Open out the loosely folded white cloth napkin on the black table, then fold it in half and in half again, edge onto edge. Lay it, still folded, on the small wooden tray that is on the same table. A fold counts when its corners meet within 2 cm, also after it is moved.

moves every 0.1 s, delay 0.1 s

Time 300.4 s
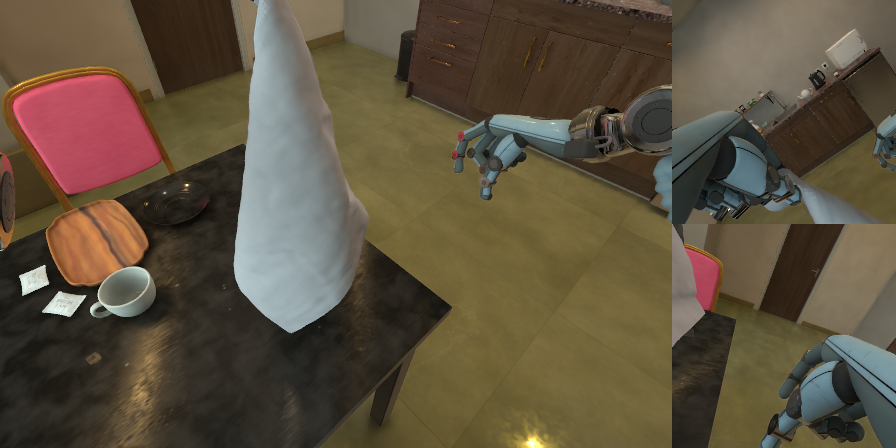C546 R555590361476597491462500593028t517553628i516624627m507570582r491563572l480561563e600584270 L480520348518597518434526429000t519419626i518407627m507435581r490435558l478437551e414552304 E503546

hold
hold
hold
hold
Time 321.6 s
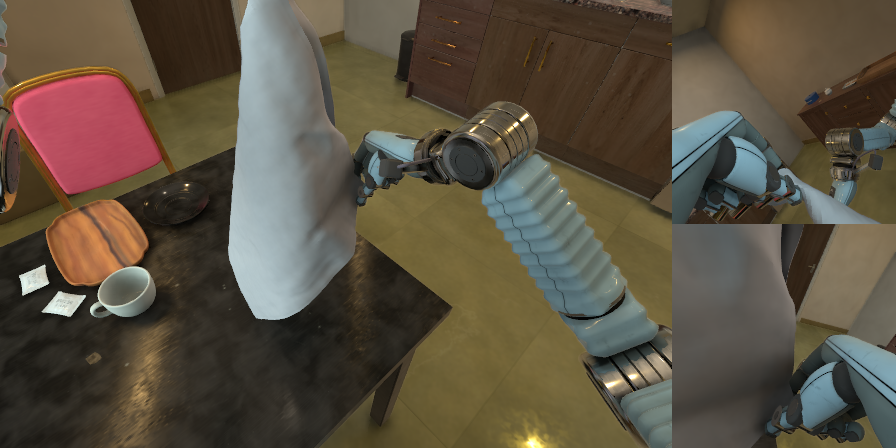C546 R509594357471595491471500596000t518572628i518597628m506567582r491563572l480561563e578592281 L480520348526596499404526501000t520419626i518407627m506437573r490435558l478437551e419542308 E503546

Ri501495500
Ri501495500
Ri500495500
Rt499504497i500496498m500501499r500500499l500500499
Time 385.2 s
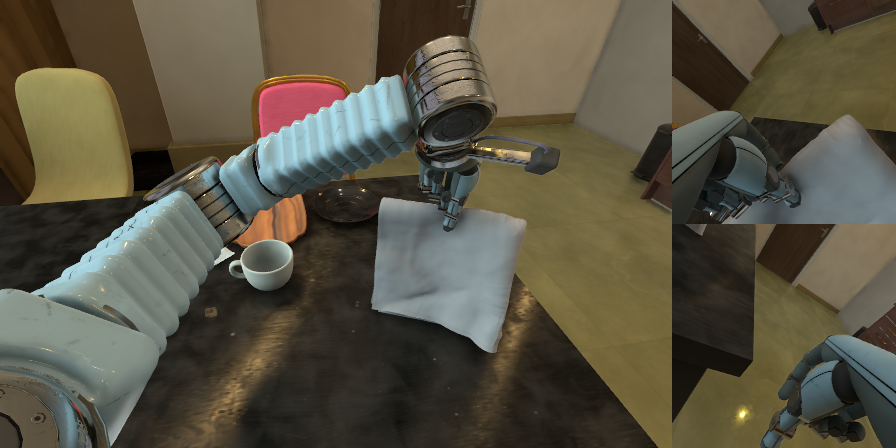C536 R614624271496600493527508596023t517556628i516622628m506569581r491563571l479561562e612518191 L539570355492598483458481411000t518420626i518405626m507431580r490435557l478438551e458548336 E536536

L476463511495494502500e480451498
L468473515497493501500e473464495
L461484517498491500500
L459493518499490500500
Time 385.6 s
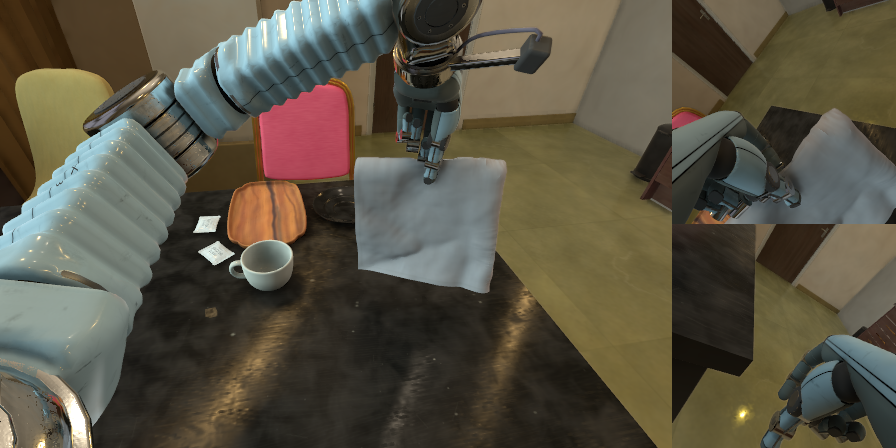C536 R614625271496600493527508596023t517556628i516622628m506569581r491563571l479561562e612518191 L530557360491597476465475410000t518420626i518405626m507431580r490435557l478438551e451534335 E536536

L458498518500490501500
L458499517500489501500
L458499518500489500500
L458499518500490500500
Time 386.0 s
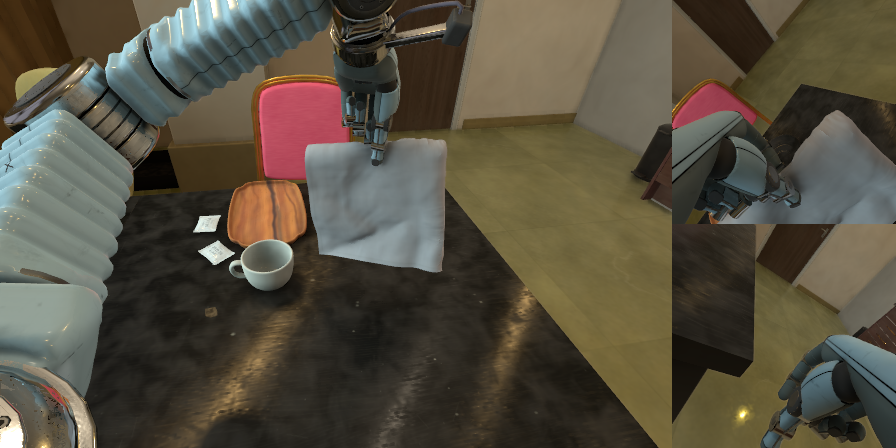C536 R614624271496600493527508596023t517556628i516622628m506569581r491563571l479561562e612518191 L511555367495596474480474406000t518420626i518405626m507431580r490435557l478438551e438531331 E536536

L458500518500490501500
L458500518500489501500
L459499517501489500500
L458499517501490500500
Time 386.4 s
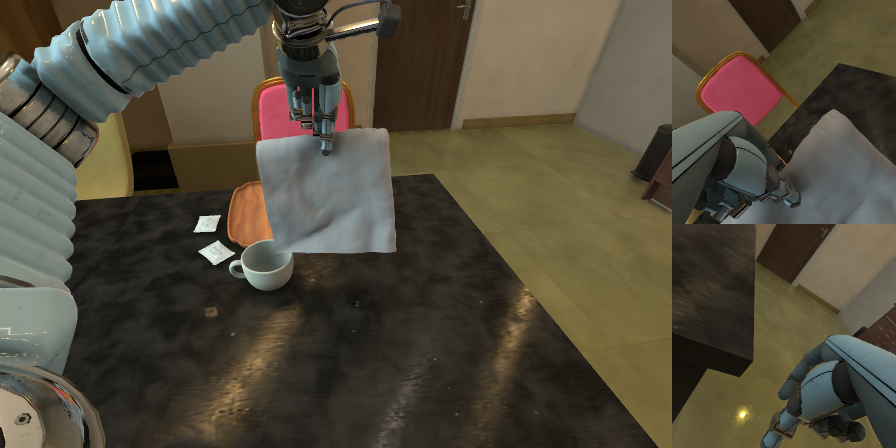C536 R614625271495600493527508596023t517556628i516622628m506569581r491563571l479561562e612518191 L491555376500596473498473404000t518420626i518405626m507431580r490435557l478438551e423528324 E536536

L458499517500490501500
L460500517500490501500
L466504515500491500500
L472508513500493500500
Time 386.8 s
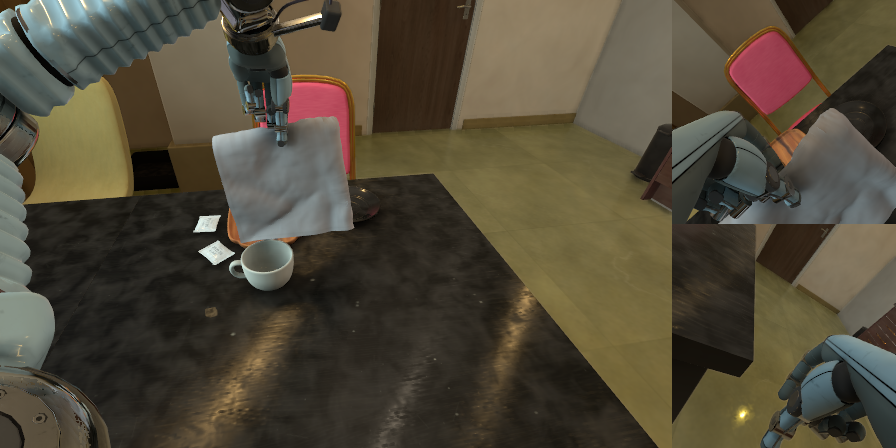C536 R614625271496600493527508596023t517556628i516622628m506569581r491563571l479561562e612518191 L473555384504596474512473404000t518420626i518405626m507431580r490435557l478438551e416525318 E536536

L481515510501496501500
L489522508
L493525508
L494525510
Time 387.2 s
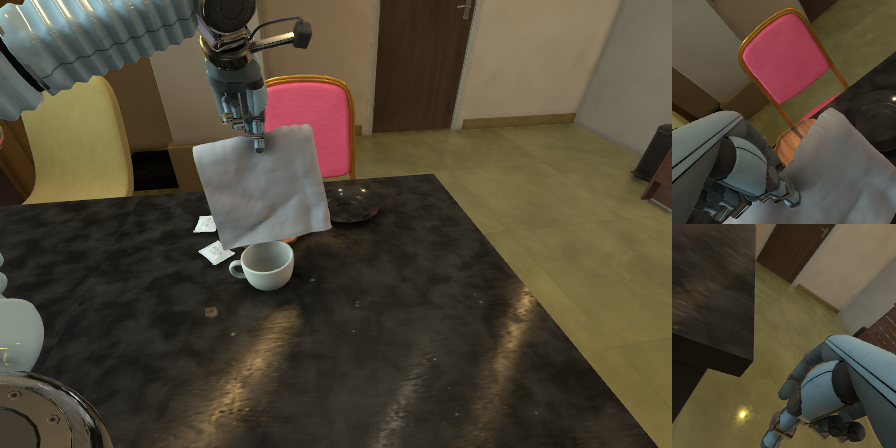C536 R614625271496600493527508596023t517556628i516622628m506569581r491563571l479561562e612518191 L466561388504596474517474405000t518420626i518405626m507431580r490435557l478438551e413525316 E536536

L494523516
L494520523
L494517529
L493516532
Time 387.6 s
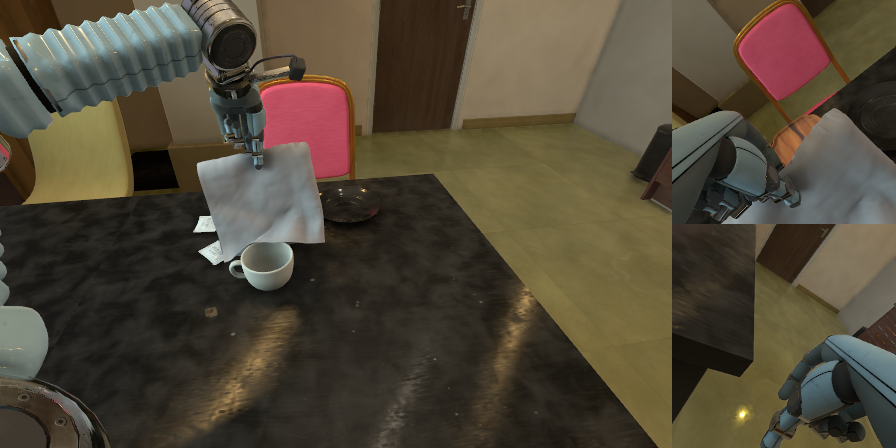C536 R614625271496600493527508596023t517556628i516622628m506569581r491563571l479561562e612518191 L463571395504596474517474405000t518420626i518405626m507431580r490435557l478438551e414529318 E536536

L492517533
L492519533502500500500
L493521533505499501500
L493523531508499501500
